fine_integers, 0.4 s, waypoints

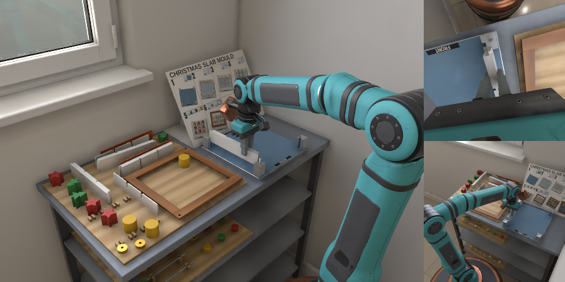R 409 -306 76, 0 -1 -100, 41 91 -1, 15. Camera 114 743 753, 32 -80 -51, -93 -38 1
40919,-30614,7606,-6556,-30690,92,1454

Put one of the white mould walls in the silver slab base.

40910,-30621,6480,-6583,-30720,93,756
